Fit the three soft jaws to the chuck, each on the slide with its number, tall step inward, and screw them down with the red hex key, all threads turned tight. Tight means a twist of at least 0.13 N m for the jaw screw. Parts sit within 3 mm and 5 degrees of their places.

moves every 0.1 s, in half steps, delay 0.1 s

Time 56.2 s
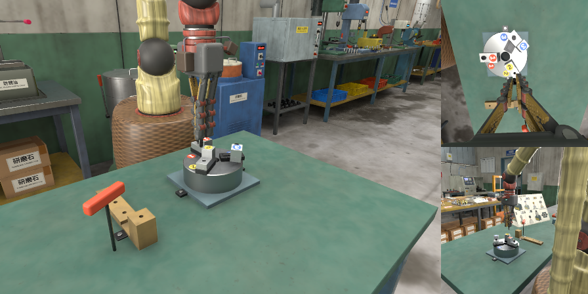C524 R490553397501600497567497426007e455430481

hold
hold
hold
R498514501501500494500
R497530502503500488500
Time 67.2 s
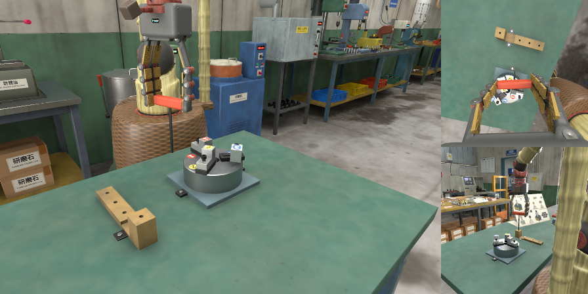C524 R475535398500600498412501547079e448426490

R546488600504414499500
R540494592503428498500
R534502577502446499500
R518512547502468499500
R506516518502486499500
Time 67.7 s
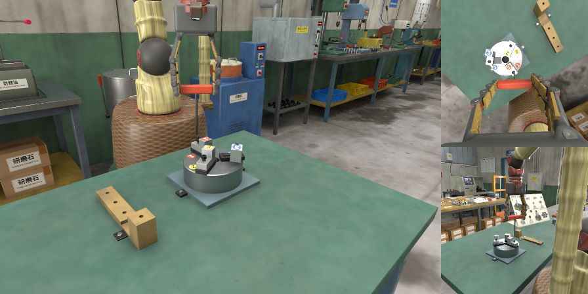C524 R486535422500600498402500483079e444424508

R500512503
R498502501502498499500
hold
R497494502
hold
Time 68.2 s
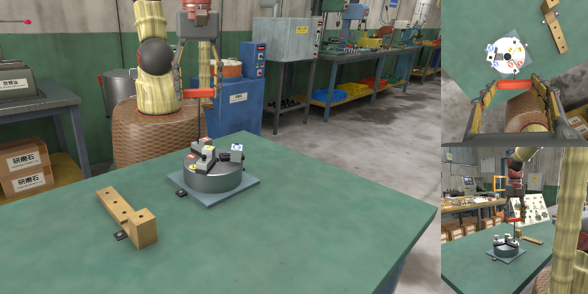C524 R486538423501600499402501479079e444424508

R497500500
R497506502
R497506502
R498502501498504501500
R498502501498518501500
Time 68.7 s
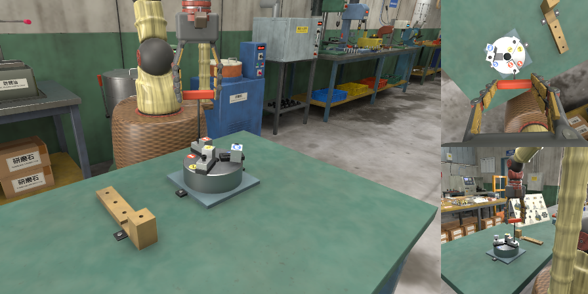C524 R486539423501600499402501479079e444424508

R497502502500534500500
R496502501499550498500
R496502501500562500500
R497502500500568500500
R497502500500570500500
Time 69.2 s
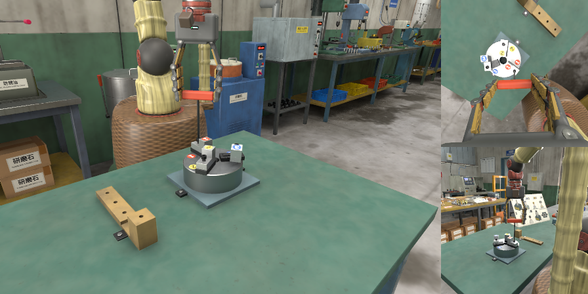C524 R486539423500600499402501521079e444424507

R498500501500568500500
R500498503500568500500
R500498503499566498500
R497500502499562498500
R497500502500556497500
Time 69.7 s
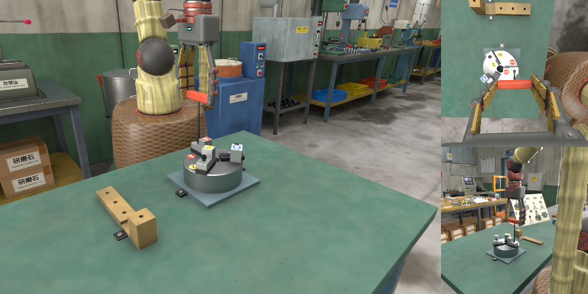C524 R487540423500600499434501575079e444424507

R496500501502548499500
R498500501502528499500
hold
hold
R497498502500524500500
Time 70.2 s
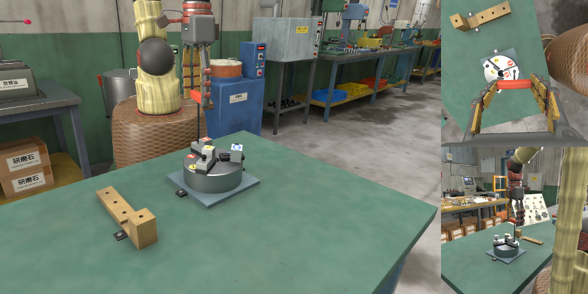C524 R486540423500600499458501591079e445424507

R497498502500552500500
R498498501500582497500
R498498501500604497500
R498498501502614499500
R498498501502618499500
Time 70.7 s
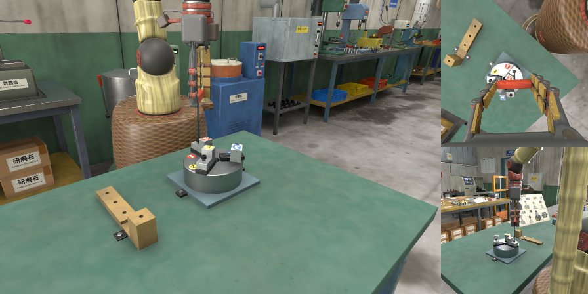C524 R487540423501600499526501597079e444424507

R497498502499618498500
R497498502499618498500
R497498502500618497500
R497498502500616497500
R497498502502616499500
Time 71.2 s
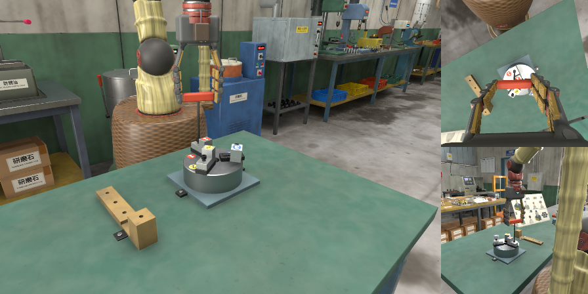C524 R486540423500600498598500519079e444424507

R497498502502618499500
R497498502502618499500
R497498502499618498500
R498498504500618500500
R498498501502616499500
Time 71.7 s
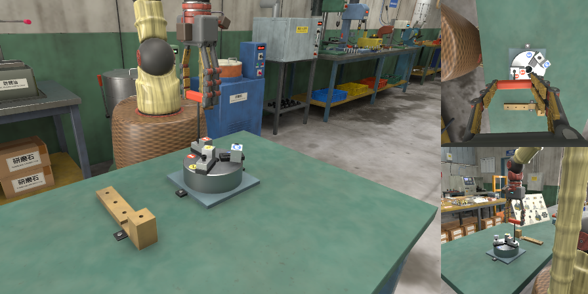C524 R486540423500600498560498420079e444424507

R498498501502616499500
R497498502500618497500
R498498504499618498500
R500498503500614500500
R498498501502592499500
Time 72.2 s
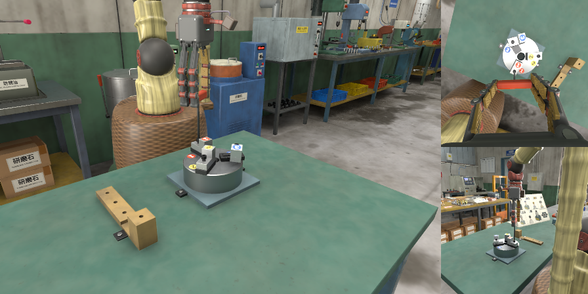C524 R486540423500600498456499410079e444424507

R498496501502566499500
R498490501502536499500
R498482501500508500500
R497484502499476498500
R497492502499448498500
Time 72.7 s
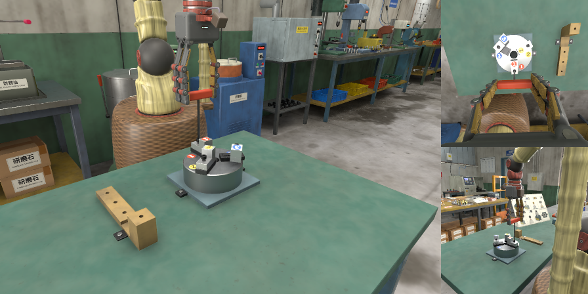C524 R486538423500600499425499434079e445424507

R497496502500418500500
R497496500500396500500
R497496500500386500500
R497496500500384500500
R498496501500384500500
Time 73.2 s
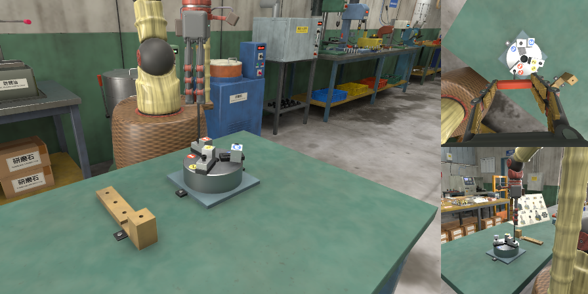C524 R486538423500600499504499400079e444423508

R498498501500384500500
R497498502500382500500
R497496502500382500500
R498496501500384500500
R497496500500384500500
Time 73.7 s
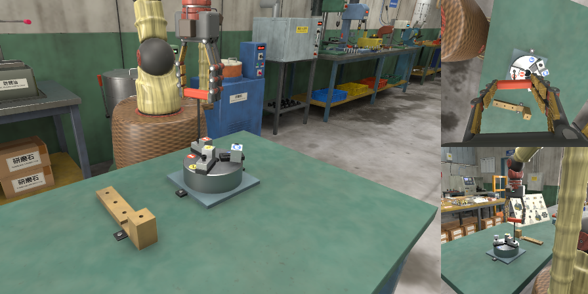C524 R486538423501600499591499459079e444423508

R497496500500382500500
R498496501498382501500
R497498502498384501500
R497498502500384500500
R498496501500384500500
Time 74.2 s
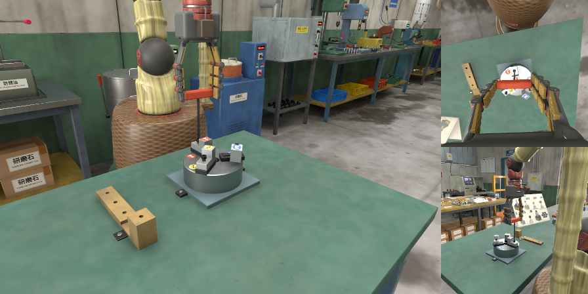C524 R486538423501600499578500563079e444423508

R498496501500382500500
R497496502500382500500
R497496502500384500500
R497496502500384500500
R498498501500382500500
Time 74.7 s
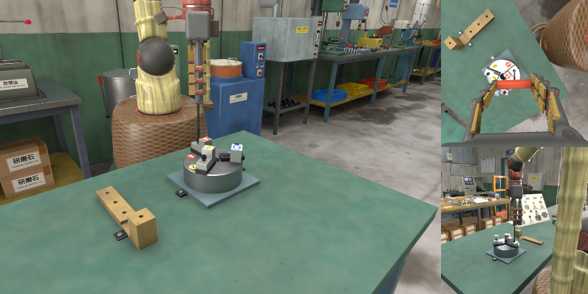C524 R486538423501600499478501598079e444423507

R498498501500382500500
R497496502500386500500
R497496502499408498500
R497498502499434498500
R496504501500464500500
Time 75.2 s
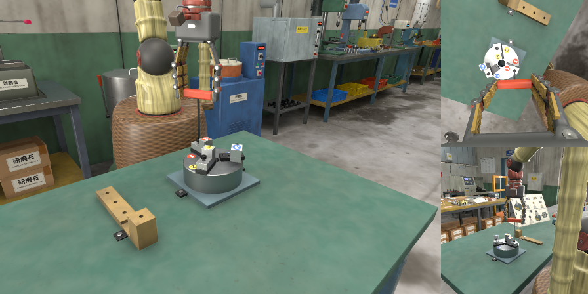C524 R487538423501600499407501536079e444423507

R497510500
hold
hold
hold
Re498514507
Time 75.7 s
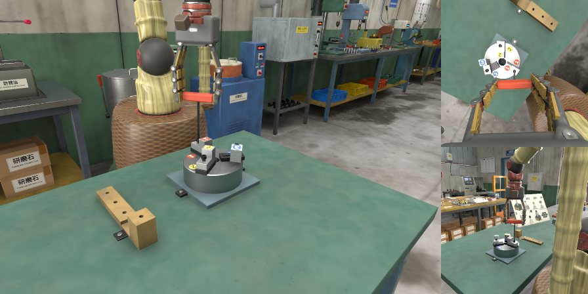C524 R486540423500600499403500526079e445423506

hold
R497498502
R497498502500502500500
R498498501500524500500
R498498501500550497500
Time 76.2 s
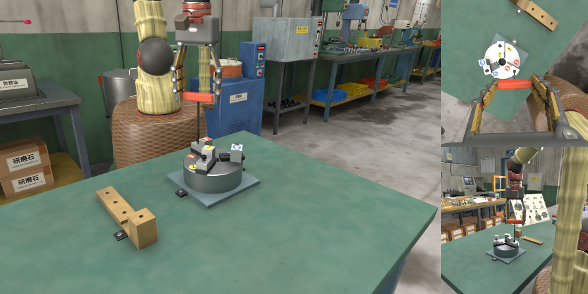C524 R486540423500600499404501529079e445424507

R498498501500580497500
R498498501499604498500
R498498501500616500500
R498498501500618497500
R498498501500618497500
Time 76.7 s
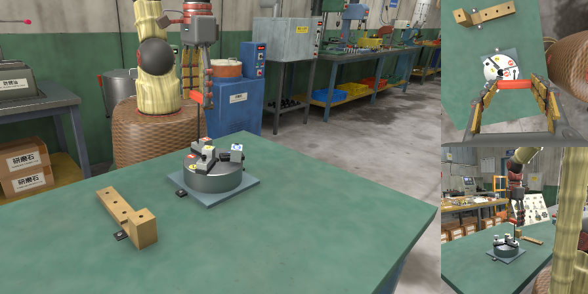C524 R487540423500600499462501592079e445424507

R498498501500616497500
R498498501500616497500
R498498501500618497500
R497498502500618497500
R497498502500616497500
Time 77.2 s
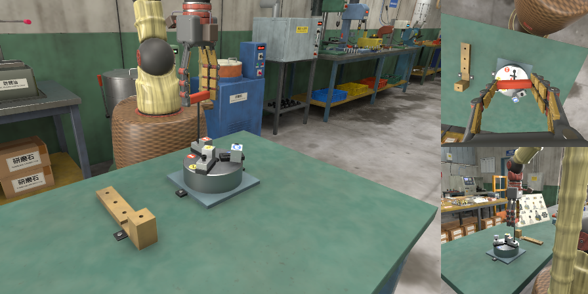C524 R487540423500600498566501575079e445424507

R497498502500616497500
R498498501502618499500
R498498501502618499500
R497498502502618499500
R497498502499616498500
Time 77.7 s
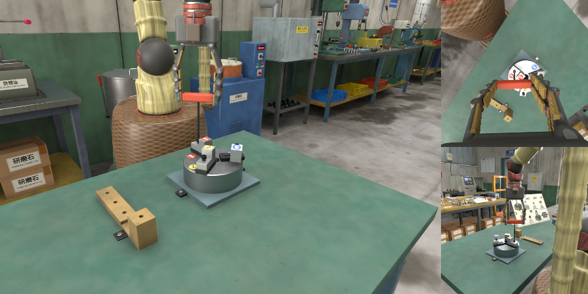C524 R486540423500600499597500475079e445424507

R497498502499616498500
R497498502500618497500
R497498502502618499500
R498498501502616499500
R500498503500616500500
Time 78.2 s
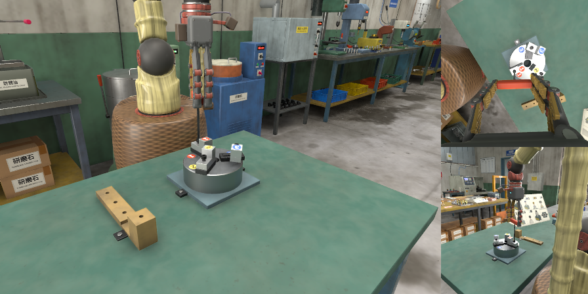C524 R486540423500600499520499402079e445424507

R498498504500618500500
R498498504499614498500
R497498502500592497500
R498496501502566499500
R498488501502536499500
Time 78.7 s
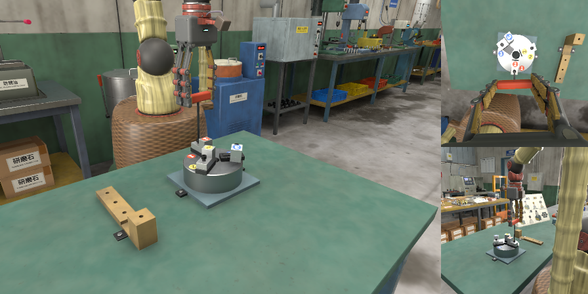C524 R486540423501600499430499429079e444424507

R498482501502508499500
R498484501500476500500
R497492502500448500500
R498496501500418500500
R497498500500396500500
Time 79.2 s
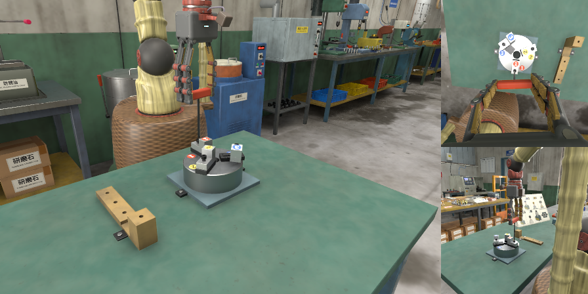C524 R486538423500600499443500418079e444424507

R497498500500386500500
R496496501500384500500
R497496502500384500500
R497496502500384500500
R498496501500382500500
